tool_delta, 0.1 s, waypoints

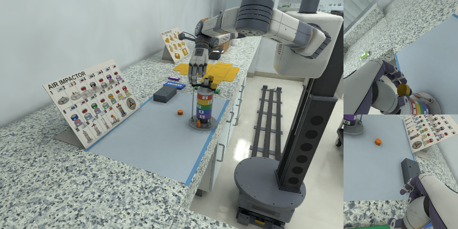R 166 454 1291, 0 100 0, -82 0 -57, 37, tips 15 11 125, 15 82 125, 6 44 74, -10 40 66, -21 39 60. L 99 337 908, 0 100 0, 31 0 95, 21, tips 15 -29 124, 24 -65 126, 6 -65 125, -10 -40 65, -21 -39 58. Base. Camera 567, 0 49 87, 100 0 0

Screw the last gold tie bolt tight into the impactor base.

R500500500500500500499t500500500i500500500m500500500r500500500l499500500 L500500500500500578485t501483494i499509497m500509497r500500496l501499496 B500500500
